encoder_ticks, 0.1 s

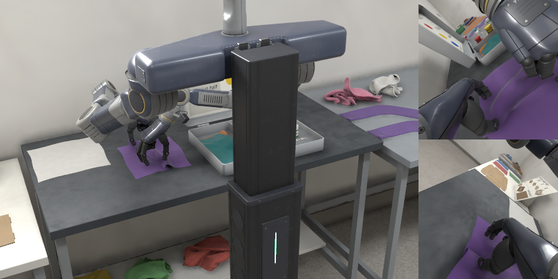R joints 11 47 -72 80 61 -64 -30, 423 107 30, 0 -1 -100, 8 100 -1, 49, tips 15 15 124, 24 79 126, 6 79 125, -10 40 66, -21 39 59. L joints 19 61 -63 41 88 -78 -84, 581 96 28, 0 0 -100, 8 100 0, 52, tips 15 -14 124, 23 -80 125, 6 -80 125, -10 -40 66, -22 -39 60. Torso joints 636. Base. Camera -1145 629 924, 81 -38 -45, -44 -90 -3
2168,2578,1233,2954,2741,1325,1711,49,15,15,124,24,79,126,6,79,125,-10,40,66,-21,39,59,2260,2747,1335,2511,3055,1162,1096,52,15,-14,124,23,-80,125,6,-80,125,-10,-40,66,-22,-39,60,636,0,0,2048

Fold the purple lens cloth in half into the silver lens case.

2162,2577,1234,2952,2739,1328,1715,56,15,12,124,24,82,126,6,81,125,-10,40,66,-21,39,59,2265,2746,1335,2515,3054,1160,1095,58,15,-10,124,23,-83,125,6,-84,125,-10,-41,66,-21,-39,60,636,0,0,2048
